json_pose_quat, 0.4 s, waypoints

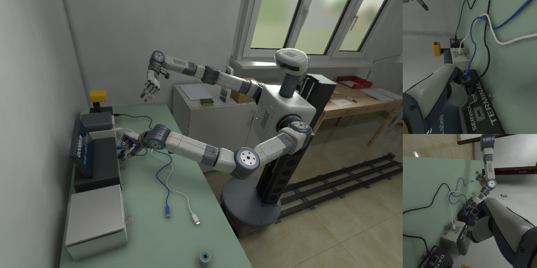R 765 -72 169, 61 36 -71, -50 86 0, 17, tips 15 24 124, 15 69 125, 7 43 74, -10 40 66, -21 40 59. L 826 231 53, 69 18 -71, -26 97 -1, 14, tips 16 -27 124, 15 -68 126, 7 -44 65, -10 -42 57, -22 -41 52. Base. Camera 649 878 638, -17 -80 -58, -99 13 11
{"right": {"position": [0.765, -0.072, 0.169], "rotation": [0.368, -0.241, 0.892, 0.100], "gripper": 0.017, "thumb": [0.015, 0.024, 0.124], "index": [0.015, 0.069, 0.125], "middle": [0.007, 0.043, 0.074], "ring": [-0.010, 0.040, 0.066], "little": [-0.021, 0.040, 0.059]}, "left": {"position": [0.826, 0.231, 0.053], "rotation": [0.381, -0.122, 0.915, 0.045], "gripper": 0.014, "thumb": [0.016, -0.027, 0.124], "index": [0.015, -0.068, 0.126], "middle": [0.007, -0.044, 0.065], "ring": [-0.010, -0.042, 0.057], "little": [-0.022, -0.041, 0.052]}, "base": [0.000, 0.000, 0.000]}

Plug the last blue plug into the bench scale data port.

{"right": {"index": [0.015, 0.069, 0.126], "middle": [0.007, 0.044, 0.074]}, "left": {"position": [0.816, 0.233, 0.064], "gripper": 0.015, "thumb": [0.015, -0.026, 0.125], "index": [0.015, -0.069, 0.126], "middle": [0.007, -0.044, 0.073], "ring": [-0.010, -0.041, 0.062], "little": [-0.022, -0.039, 0.059]}}
